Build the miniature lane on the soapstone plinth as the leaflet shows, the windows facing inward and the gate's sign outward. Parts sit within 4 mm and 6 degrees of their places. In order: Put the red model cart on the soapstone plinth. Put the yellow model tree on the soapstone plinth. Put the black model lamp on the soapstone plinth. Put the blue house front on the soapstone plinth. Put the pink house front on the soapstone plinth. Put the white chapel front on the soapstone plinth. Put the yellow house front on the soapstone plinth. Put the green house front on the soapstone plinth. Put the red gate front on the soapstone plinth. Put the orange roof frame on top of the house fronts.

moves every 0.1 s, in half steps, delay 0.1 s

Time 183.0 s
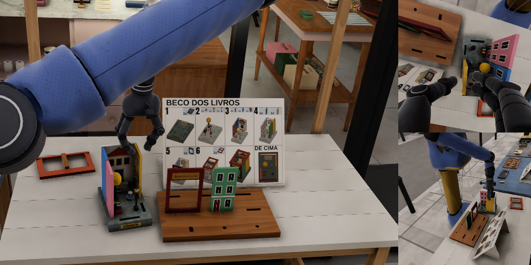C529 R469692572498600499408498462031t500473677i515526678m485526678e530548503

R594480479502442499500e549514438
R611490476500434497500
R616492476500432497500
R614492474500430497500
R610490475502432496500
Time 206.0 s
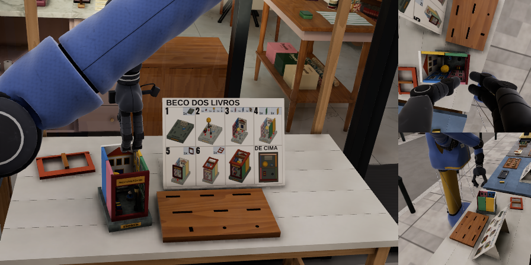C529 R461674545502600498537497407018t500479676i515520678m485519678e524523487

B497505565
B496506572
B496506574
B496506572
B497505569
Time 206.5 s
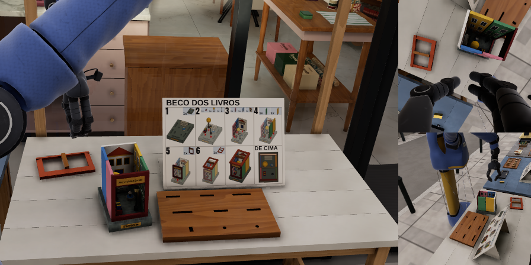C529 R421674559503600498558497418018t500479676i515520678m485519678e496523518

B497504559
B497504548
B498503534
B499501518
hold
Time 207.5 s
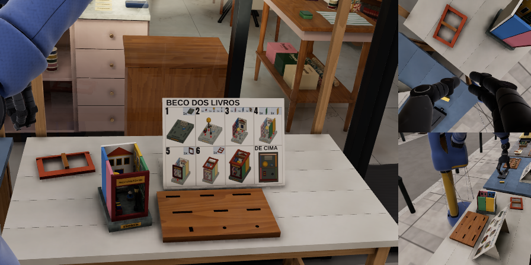C529 R384674563503600499574497432018t500479676i515520678m485519678e466523538

R504484509500492500500i500510500
R509504526500482500500
R513534542501470502500
R517560561501460502500
R521572574501454502500
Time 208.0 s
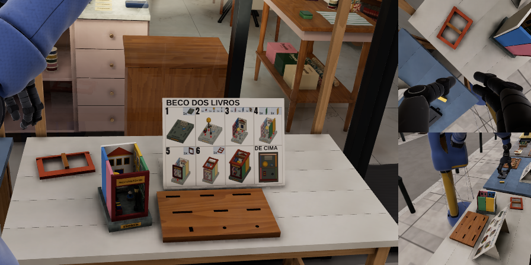C529 R385676569503600499582497443037t500470676i515529678m485529678e466524539

R523578582501448502500
R524580584502444503500
R525582583502444503500
R527580584502446503500
R524580584502446503500
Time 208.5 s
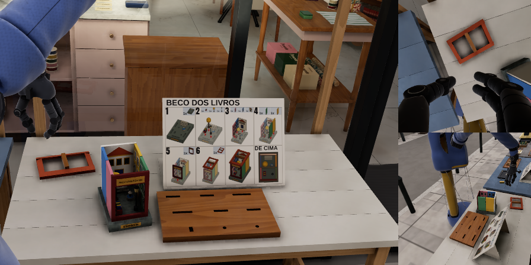C529 R391697591502600499599498486038t500469676i515530678m485529678e460536550

R523576580502448503500
R519570568504456502500
R517562554504464502500
R511554539504474502500
R506544523502484503500
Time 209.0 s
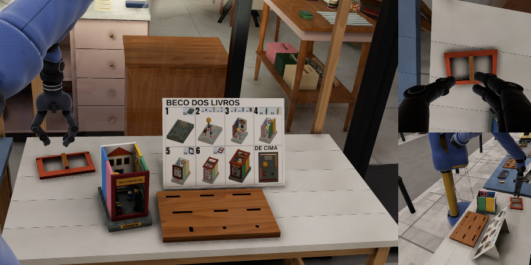C529 R397718611501600499596500529038t500469676i515530678m485529678e449547560

R501532509501492502500
R500522500
R499508498
hold
hold
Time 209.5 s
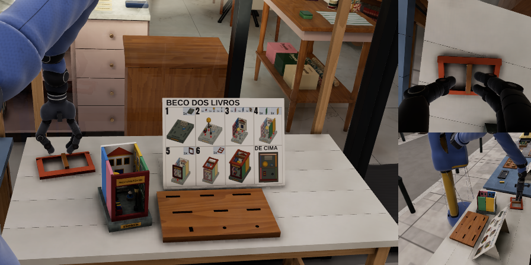C529 R398726614500600499593500536038t500469676i515530678m485529678e446552564

hold
hold
R506498495502498499500
R514500492
R516502491500498500500
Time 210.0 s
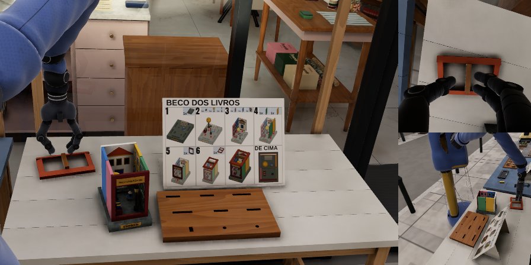C529 R399726614500600500593500537038t500469676i515530678m485529678e446552564

R513502493500498500500
R508502497500498500500
hold
hold
hold
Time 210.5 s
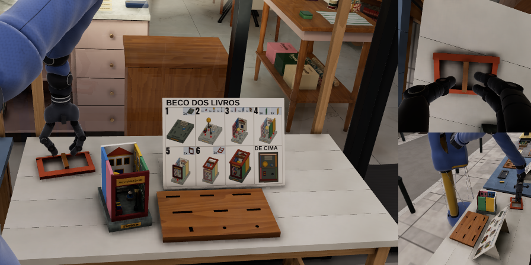C529 R401728614500600500592500538038t500469676i515530678m485529678e447553564

hold
R504508495t500505500i500495500m500496500
R505522494
R506532495i500495500
R502534496t500505500i500495500m500496500
R499528496i500495500m500496500
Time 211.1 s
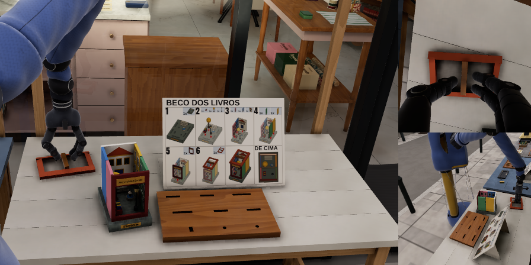C529 R402733613500600500592500538028t500474676i515525678m485525678e447555565

R499518496t500504500i500495500m500496500
R500506497t500504500i500495500m500496500
R500500497t500504500i500495500m500496500
Rt500504500i500495500m500496500
Rt500504500i500495500m500496500
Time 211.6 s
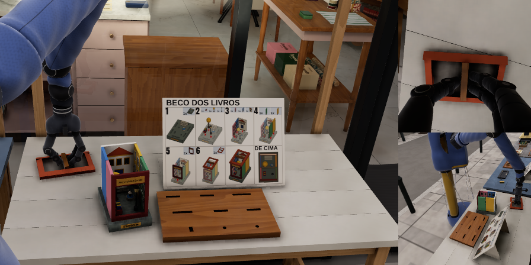C529 R402737613500600500592500538016t500481676i515518678m485520678e445559566

Rt500505500i500495500m500496500
Rt500499500i500499499m500496500
Ri500500499m500496500
Rt500504499i500496499m500499500
Rt500511496i500492497m500496498
Rt500517494i500488496m500492497
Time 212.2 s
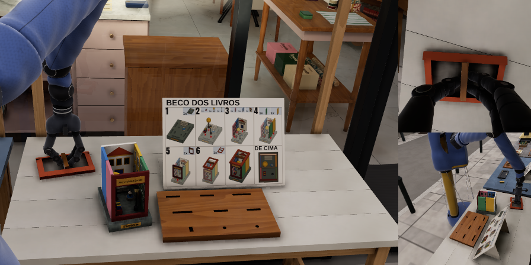C529 R402737613500600500592500538011t500482677i515515678m485515678e445559566

Rt500517493i500486495m500490496
hold
Rm500489496
hold
R500494497
R500484497
R500474497
R500470497
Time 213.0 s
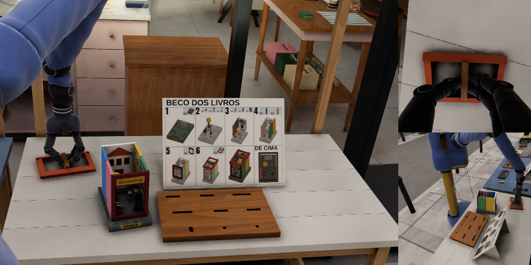C529 R402736613500600500592500538009t500484676i515515678m485515678e446558566

R499472498
R498482497
hold
hold
hold
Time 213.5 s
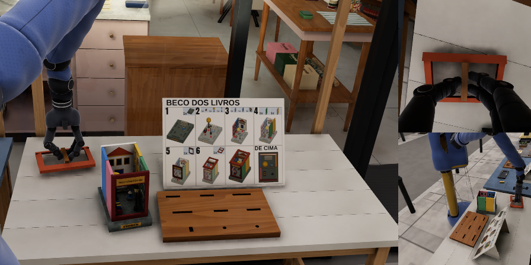C529 R402732613500600500592500538009t500484676i515515678m485515678e447555565

hold
R500480497
R500462497
R500442497
R500424497
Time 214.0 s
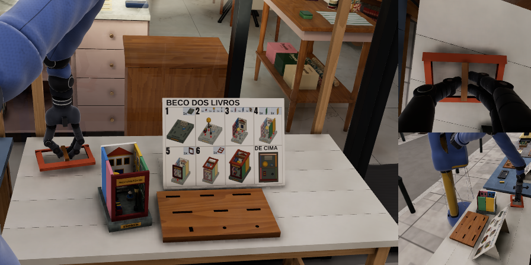C529 R402728613500600500592500538009t500484676i515515678m485515678e448553563

R498400497
R499386496
R504376492499504498500
R512376486499510498500
R530392466499528498500e512418445
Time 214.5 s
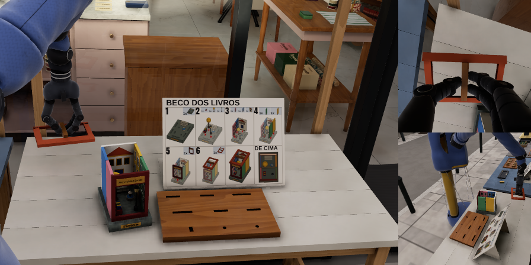C529 R402703613500600501593500537008t500484676i515515678m485515678e454536553

R552414445499548498500e489400437
R569440428499564498500e510424436
R581466417499572498500e557466439
R588484414497576500500e584494442
R587490415497576500500
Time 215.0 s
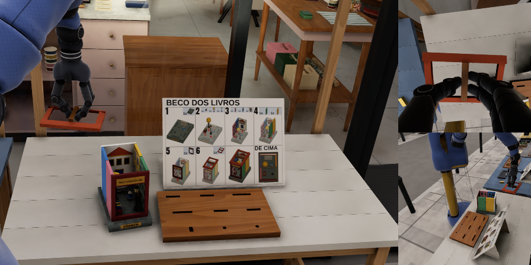C529 R416684598500600501600500493008t500484676i515514678m485515678e462516535

R584492415498576497500
R584490412498578497500t500514494i500486494
R581490411498578497500e560490432
R581490414496574498500e548488433
R574494424496566498500e539490442
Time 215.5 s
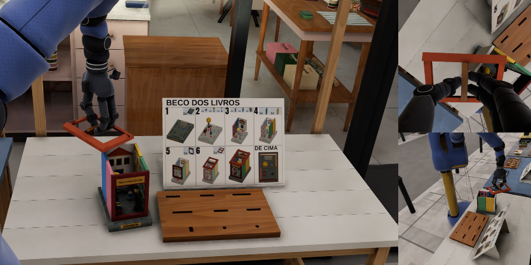C529 R439682577500600500572500430008t500484676i515514678m485515678e483514515

R561502438499556498500e533496454
R548510450499542498500
R531518468499526498500
R514522482499514498500
R504518492499506498500
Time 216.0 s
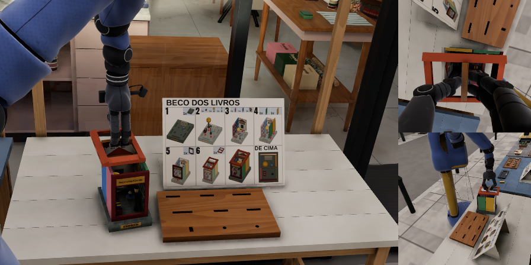C529 R454684562500600499534499406008t500484676i515514678m485515678e491512503

R500510497
hold
hold
hold
hold
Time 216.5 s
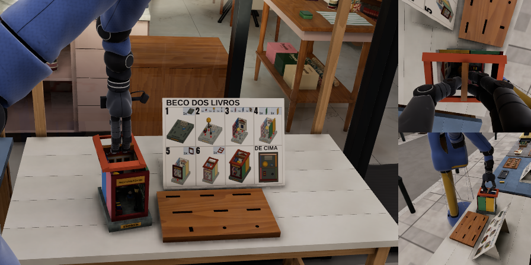C529 R455687561500600498531498405008t500484676i515514678m485515678e492514505

hold
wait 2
R510498493
R519498489
R522498489500498503500
R519498492
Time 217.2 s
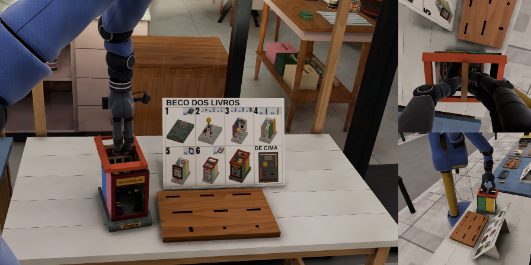C529 R457687561501600498531498405008t500484676i515514678m485515678e492514504

R513498493
hold
hold
hold
hold
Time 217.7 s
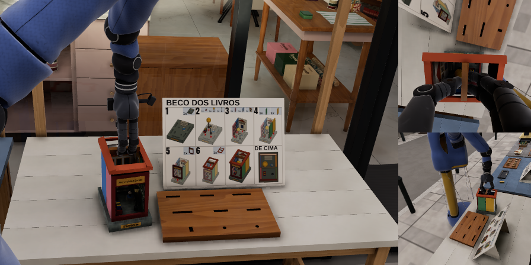C529 R459688560499600497532498405008t500484676i515514678m485515678e493513502

R499498496
R498502497
R499504498
R499506498
R500506497
R499506496
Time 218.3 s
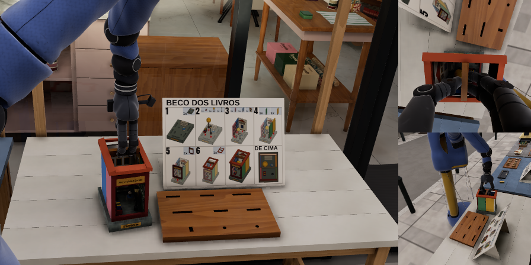C529 R459689560499600497532498405008t500484676i515514678m485515678e493514503

R500506497
R499506498
R499506498
R500506497
R500504497
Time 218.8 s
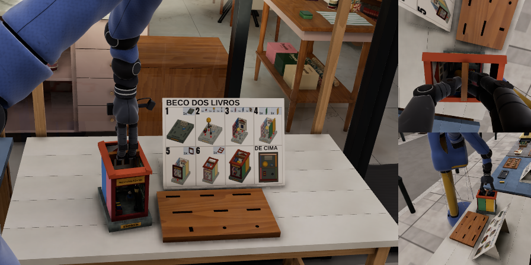C529 R459692560499600497532498405008t500484676i515514678m485515678e494516505

hold
R500496497
hold
hold
R498498497
hold
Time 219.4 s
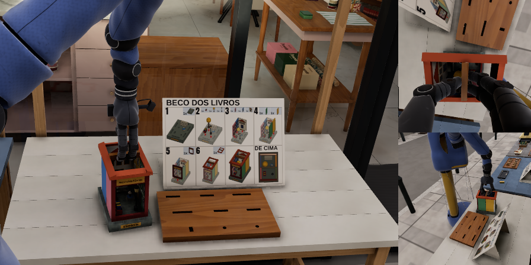C529 R459692560499600497532498405008t500484676i515514678m485515678e494517505

hold
Rt500511496i500488495m500491496
Rt500504499i500495499m500496499
Rt500499500i500501500m500501500
Rt500498500i500502500m500502500
Rt500497500i500503500m500503500
Rt500496500i500504500m500504500
Rt500494500i500507500m500507500
Rm500505500
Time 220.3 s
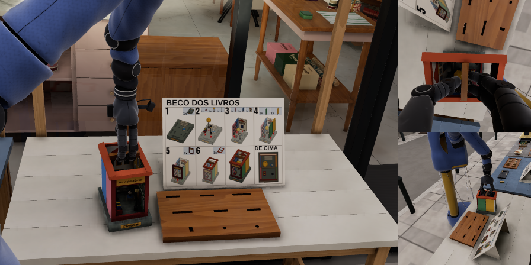C529 R459692560499600497532498405016t500480677i515517678m485519678e494517506

hold
hold
hold
hold
R500482497t500493500i500507500m500507500
R499464496t500485500i500515500m500515500
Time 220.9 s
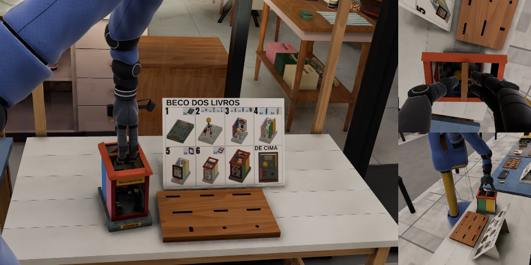C529 R459692560499600497532498405026t500475677i515523678m485523678e494517505

R498442494t500478500i500523500m500523500
R495428489t500481500i500519500m500519500
R490418480
R485420469
R482436461e506476444
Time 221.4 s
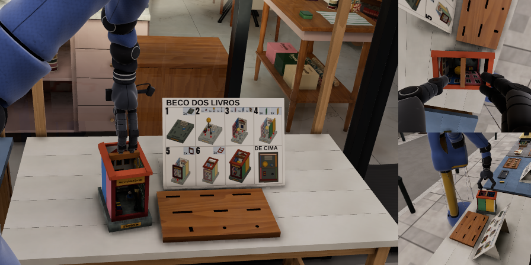C529 R458678558500600498532498405072t500452677i515546679m485546678e491506495

R482452461e528502447
R485468469e535516463
R490480480e529516479
R493490487e516512495
hold
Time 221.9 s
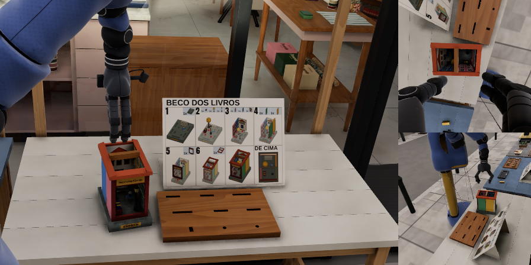C529 R454666550499600498532498405075t500450677i515548678m485548678e496504482

hold
hold
hold
hold
hold
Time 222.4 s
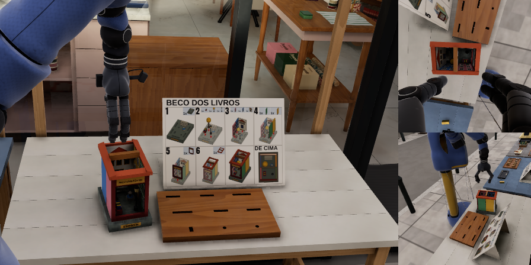C529 R454666550499600497532498405075t500450677i515548678m485548678e496504481

hold
hold
hold
hold
hold
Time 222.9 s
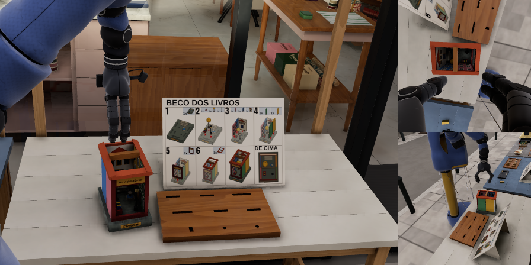C529 R454666550499600497532498405075t500450677i515548678m485548678e496504481

done
